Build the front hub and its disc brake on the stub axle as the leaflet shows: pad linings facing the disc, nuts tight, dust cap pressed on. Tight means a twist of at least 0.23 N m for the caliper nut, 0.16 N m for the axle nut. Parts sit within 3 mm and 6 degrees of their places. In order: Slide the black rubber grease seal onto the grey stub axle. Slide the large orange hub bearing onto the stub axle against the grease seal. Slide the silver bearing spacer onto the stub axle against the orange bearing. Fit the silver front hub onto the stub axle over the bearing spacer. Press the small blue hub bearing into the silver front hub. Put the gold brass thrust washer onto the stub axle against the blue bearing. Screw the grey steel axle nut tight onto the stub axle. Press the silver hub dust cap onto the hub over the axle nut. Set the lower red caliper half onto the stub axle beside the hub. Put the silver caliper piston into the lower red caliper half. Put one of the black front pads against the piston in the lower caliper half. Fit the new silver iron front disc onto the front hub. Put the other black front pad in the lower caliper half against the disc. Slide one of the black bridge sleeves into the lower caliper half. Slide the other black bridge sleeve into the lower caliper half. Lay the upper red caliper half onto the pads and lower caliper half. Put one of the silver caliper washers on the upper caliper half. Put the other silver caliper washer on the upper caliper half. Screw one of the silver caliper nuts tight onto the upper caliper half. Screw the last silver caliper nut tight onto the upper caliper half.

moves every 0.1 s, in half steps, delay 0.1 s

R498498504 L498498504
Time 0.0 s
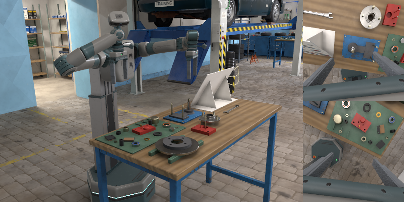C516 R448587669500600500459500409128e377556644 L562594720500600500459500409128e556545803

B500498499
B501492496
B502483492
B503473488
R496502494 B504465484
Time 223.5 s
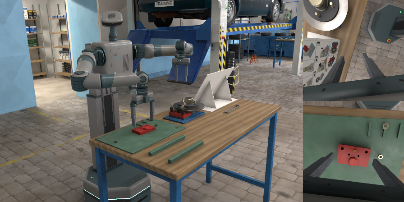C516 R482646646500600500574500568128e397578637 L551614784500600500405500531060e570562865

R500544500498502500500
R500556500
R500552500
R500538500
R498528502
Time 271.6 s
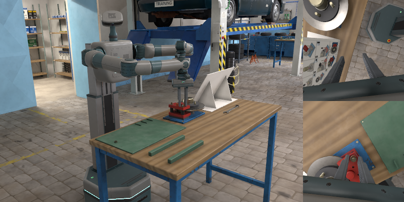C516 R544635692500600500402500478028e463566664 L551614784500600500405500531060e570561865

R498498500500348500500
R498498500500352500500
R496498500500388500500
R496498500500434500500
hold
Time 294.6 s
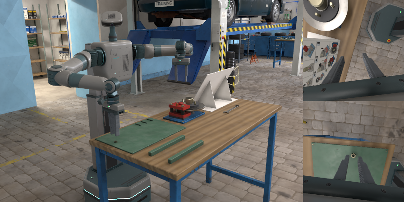C516 R445647606500600501429499571028e366569637 L550614784500600500405500531060e570562865

hold
hold
hold
R500522504
R500542504498502498500
R500556504
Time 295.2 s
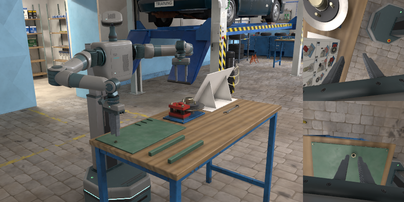C516 R445648606500600500429500571028e366570637 L550614784500600500405500531060e570562865

R500550502
R498538502
R498526502
R498514502
hold
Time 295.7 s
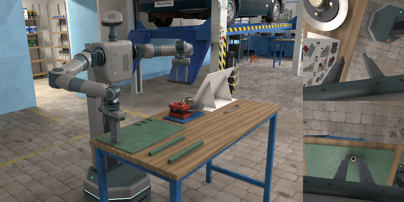C516 R445657607500600500430500571028e367573638 L550614784500600500405500531060e570562865

hold
R500498500500500500480
hold
R500498502
hold
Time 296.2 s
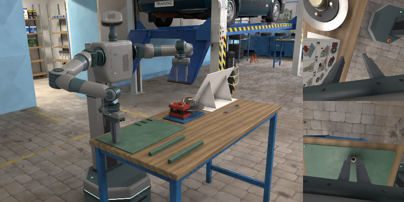C516 R445658607500600500430500571016e367574638 L550614784500600500405500531060e570562865

hold
R498498502
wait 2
R498478502
R500456502
R506426508500494500500
R515410521500484500500
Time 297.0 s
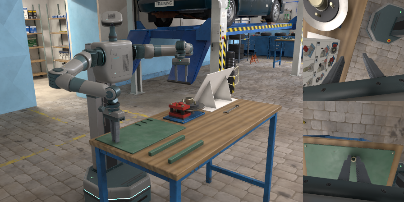C516 R445654607501600500430501571016e366572638 L550614784500600500405500531060e570562865

R541410553500464500500
R569424586500444502500e547476489
R591444614500428502500e569482486
R602458628500420502500
R606468633502416500500
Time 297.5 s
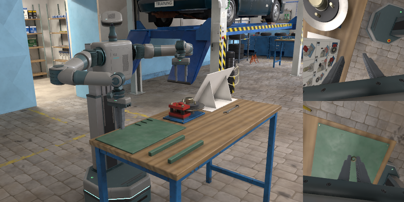C516 R454640617500600499414501551016e371568636 L550613784500600500405500531060e570562865

R606470635502416500500
R606472635502416500500
R606472635500416500500
R608472635500416500500
R608474635500416498500e634494512
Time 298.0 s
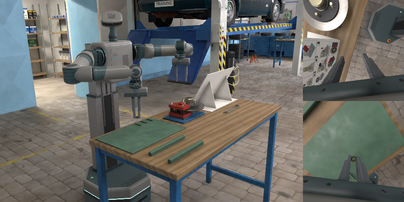C516 R475635643500600500400500497016e390567635 L550614784500600500405500531060e570562865

R606474635502416500500e637488518
R606474635502416498500
R606472635502418500500
R606472635502418500500
R606472635500418498500
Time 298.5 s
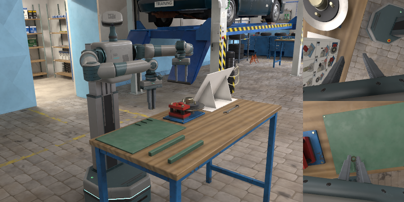C516 R497630669500600500418500443016e417565638 L551614784500600500405500531060e570562865

R604474633500418498500
R598478626500422498500
R591484618500428498500
R578496601500436498500
R565508584500446498500
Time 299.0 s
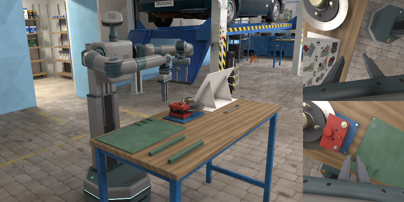C516 R517625695499600500460500408016e445563650 L551614784500600500405500531060e570562865

R544522559500456498500
R528530538500468498500
R513524519500480498500
R504514508
hold
